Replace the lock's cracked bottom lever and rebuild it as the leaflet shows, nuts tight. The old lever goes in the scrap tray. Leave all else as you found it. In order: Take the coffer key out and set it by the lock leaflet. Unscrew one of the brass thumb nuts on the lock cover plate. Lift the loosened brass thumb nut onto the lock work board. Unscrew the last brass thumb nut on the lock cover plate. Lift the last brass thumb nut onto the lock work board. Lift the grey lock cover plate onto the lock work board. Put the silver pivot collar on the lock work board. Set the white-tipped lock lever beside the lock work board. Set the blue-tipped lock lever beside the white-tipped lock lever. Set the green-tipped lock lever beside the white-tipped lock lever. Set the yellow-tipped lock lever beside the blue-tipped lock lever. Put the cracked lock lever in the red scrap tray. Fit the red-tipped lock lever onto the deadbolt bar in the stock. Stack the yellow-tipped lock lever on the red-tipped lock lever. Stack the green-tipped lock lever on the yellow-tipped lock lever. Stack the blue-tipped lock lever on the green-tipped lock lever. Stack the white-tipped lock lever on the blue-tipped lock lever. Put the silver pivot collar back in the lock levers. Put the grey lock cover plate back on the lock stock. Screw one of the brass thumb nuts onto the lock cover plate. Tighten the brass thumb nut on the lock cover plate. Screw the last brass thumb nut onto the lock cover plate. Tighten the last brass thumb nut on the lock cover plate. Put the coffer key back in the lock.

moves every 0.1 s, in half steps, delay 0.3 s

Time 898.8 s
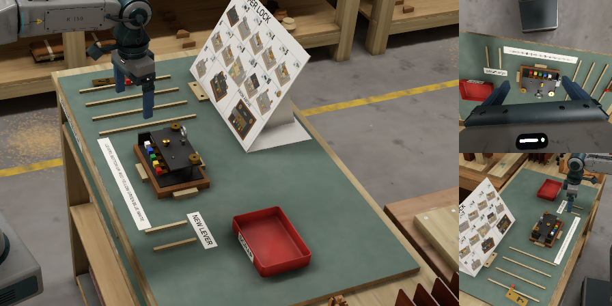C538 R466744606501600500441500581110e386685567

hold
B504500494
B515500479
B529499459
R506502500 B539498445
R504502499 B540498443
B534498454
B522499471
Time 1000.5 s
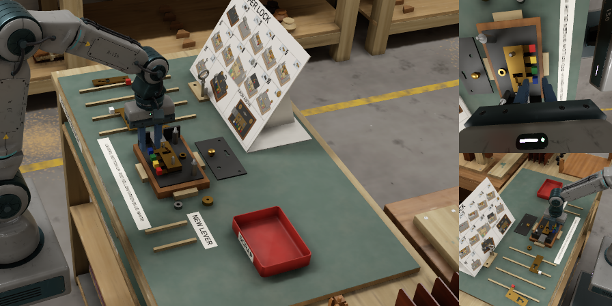C538 R473788623501600500408501461026e410686579

R500500500
R500500500500500500474
hold
hold
hold
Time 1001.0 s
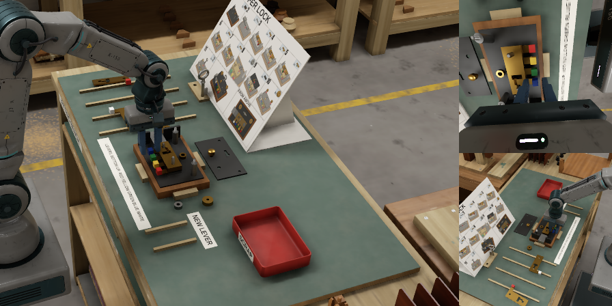C538 R473790623501600500408501461026e411687579

R500492500
R500478500
R501462501
R498452504
R495456518
R490472539
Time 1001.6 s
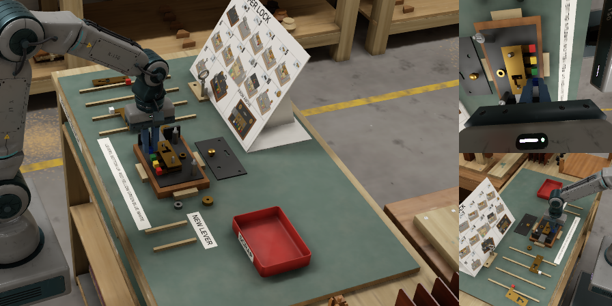C538 R473788623501600500408501461011e410686578

R487488566
R480496591
R475500606
R472500612
R472500612
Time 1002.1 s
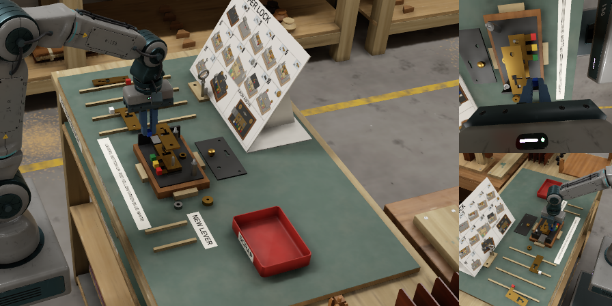C538 R472780631501600500408501461011e409686579

R475500612
R475510609
R475526606
R477550588
R484574560
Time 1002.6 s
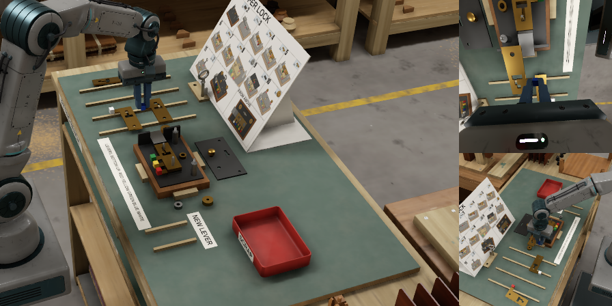C538 R465780659501600500408501461011e418690592

R493578531
R498560513
R500534503
hold
hold
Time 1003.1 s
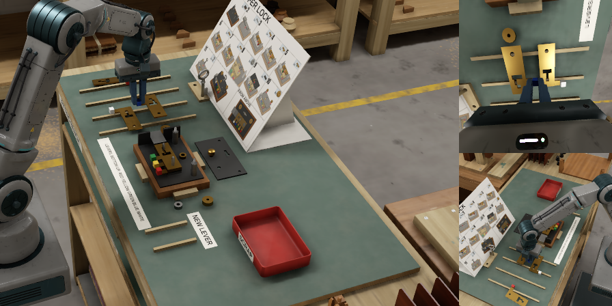C538 R461794679501600500408500461011e426698607

R501498499
hold
hold
R500500500
R500502500500500500515
hold
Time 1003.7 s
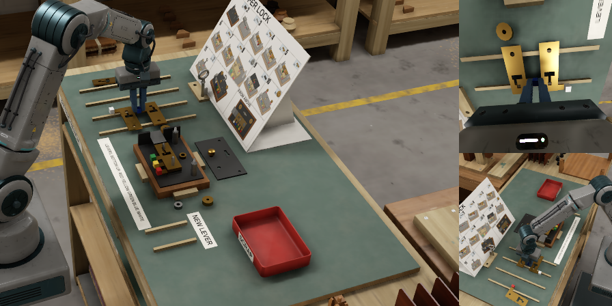C538 R461799679501600500408501461011e427699608

hold
hold
R500494500
R500480500
R502458493
R504434483
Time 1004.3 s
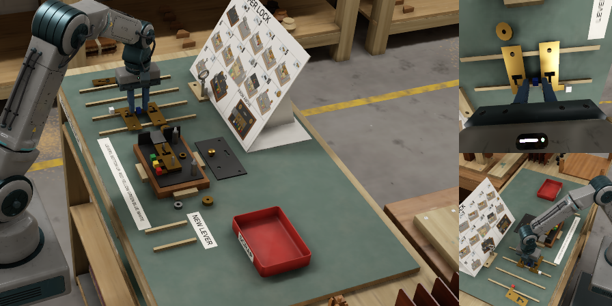C538 R461799679501600500408501461026e427699609

R509426462
R516436437
R523458415
R525482402
R526496395
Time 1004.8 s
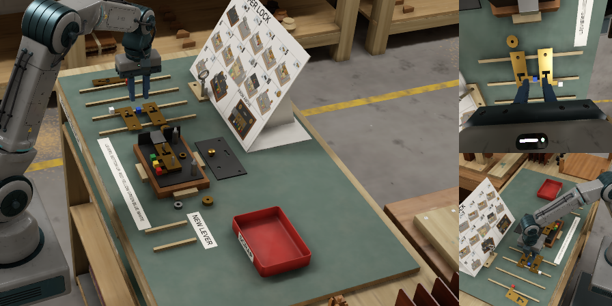C538 R462785674501600500408501461026e424696603

R528500394
R528498394
R526500395
R526500395
R525500399
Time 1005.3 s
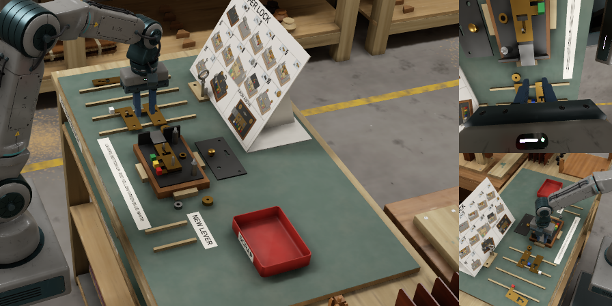C538 R468782648501600501408501461026e416689588

R523504412
R519514429
R512524451
R507528475
R502524490
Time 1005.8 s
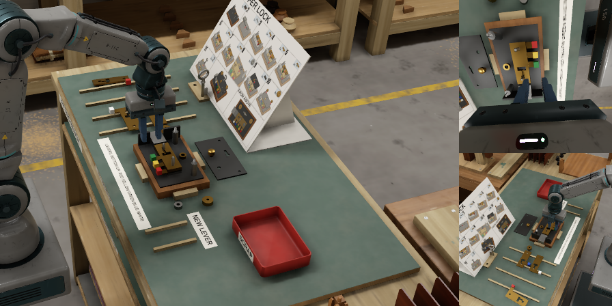C538 R475783622501600500408501461026e409686577

hold
hold
hold
hold
R500510500
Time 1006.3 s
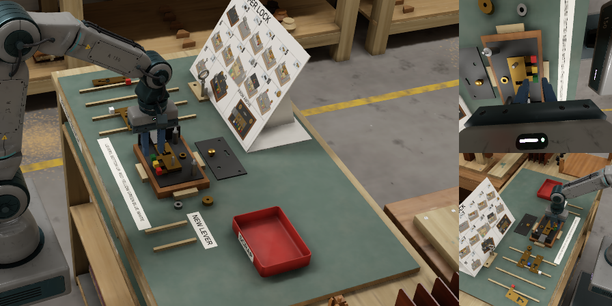C538 R475787618501600500408501461026e410686577

R500520500
R500522500
R500514500
R500506500
hold
hold
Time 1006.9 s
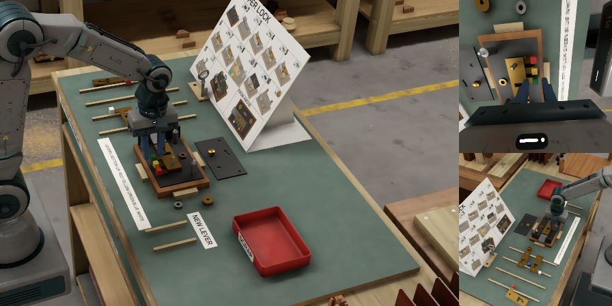C538 R475790618501600500408501461026e411686578

R500500500500500500474
hold
hold
hold
R500498500
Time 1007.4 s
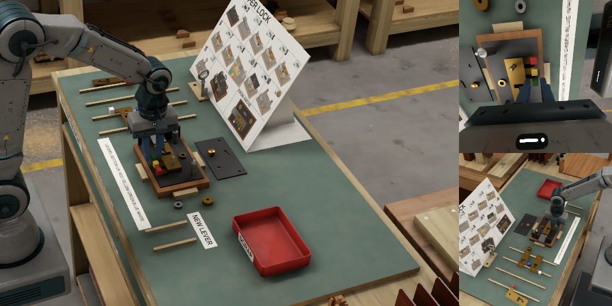C538 R475791618501600500408501461011e412686578

R500486500
R500472500
R500456500
R496450501
R487458512
R472472525
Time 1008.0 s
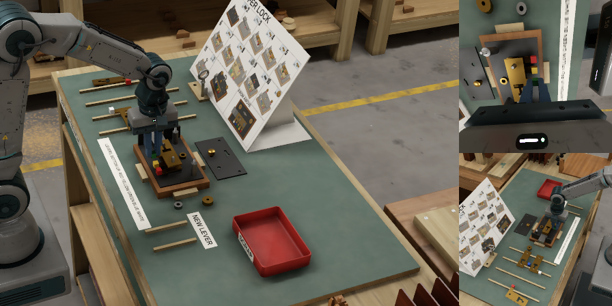C538 R475788618501600500408501461011e410686578

R453488543
R436496558
R424498568
R420498572
R418498574
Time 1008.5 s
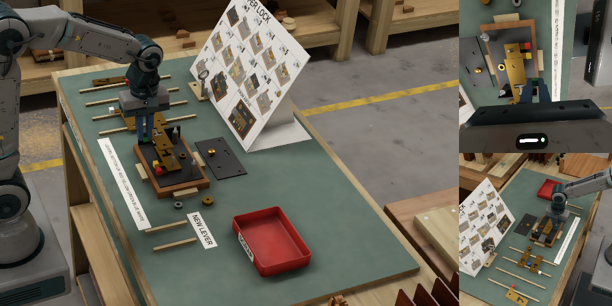C538 R468780625501600500408501461011e405685576

R420500575
R421502574
R420506572
R424522568501500499500
R432542562
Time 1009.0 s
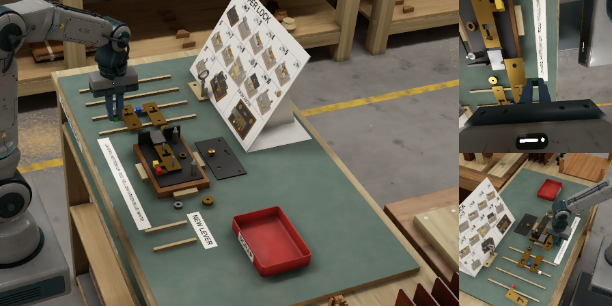C538 R448780644501600500408501461011e402685578

R451564547
R469576528
R487566512
R494544503
R501520499
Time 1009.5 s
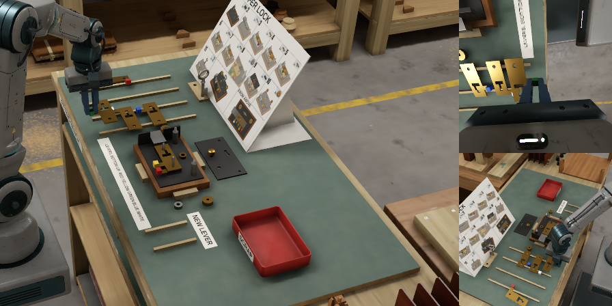C538 R432790660501600500408501461011e406687586

R501506499
hold
hold
R500500500
R500502500500500500515
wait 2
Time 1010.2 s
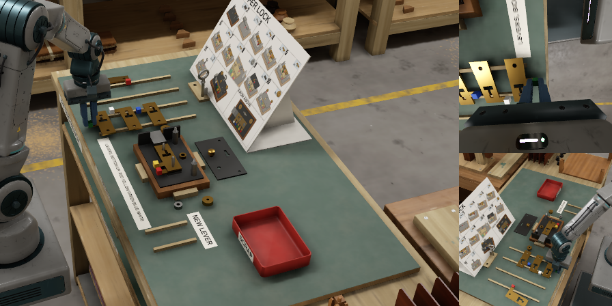C538 R431799661501600500408501461011e411689592

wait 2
R500486500
R501468499
R509440489
R521424478
R542430460
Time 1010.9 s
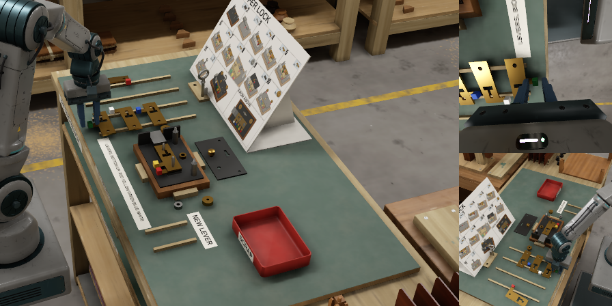C538 R431798661501600500408501461026e410689591

R561450442
R574474427
R578490422
R580500422
R582500421
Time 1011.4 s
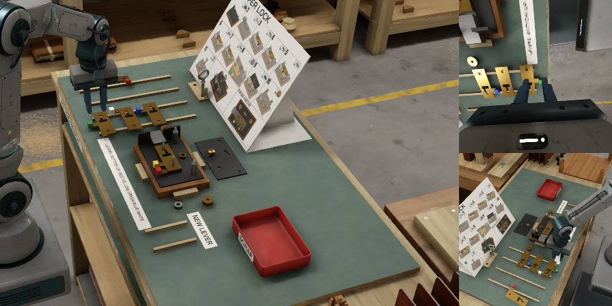C538 R438783653501600501408502461026e403686581

R583500419
R582500421
R579500423
R574502427
R563512438
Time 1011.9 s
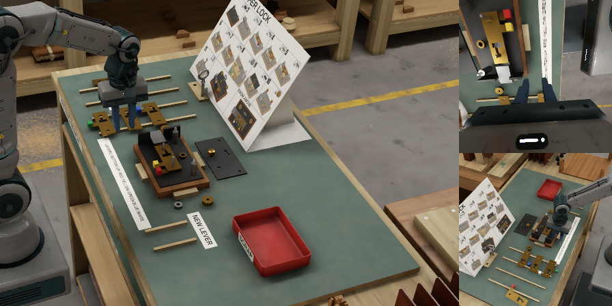C538 R459781632501600501408501461026e402685576

R549524453
R528530472
R512530486
R504520496
R501508499500500500500
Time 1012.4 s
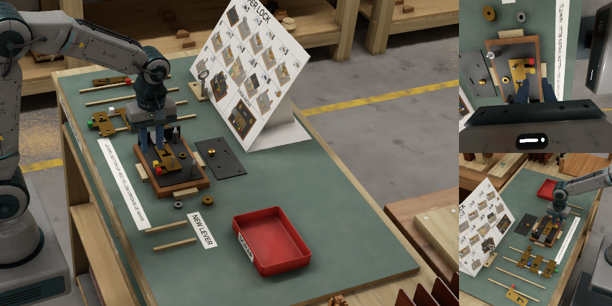C538 R476784615501600500408501461026e407686576

hold
hold
R500512500
R500522500
R500522500
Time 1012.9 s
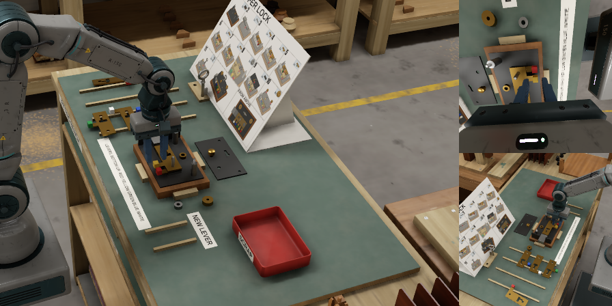C538 R478788613501600500408501461026e410686576

R500514500
R499508501
hold
R500500500
R501498499500500500474
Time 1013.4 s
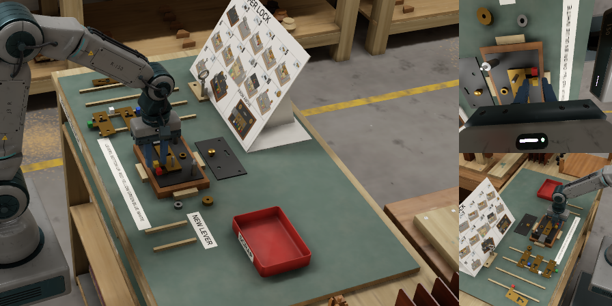C538 R478792613501600500408501461026e411686577

hold
R500500500
hold
R500498500
R500486500
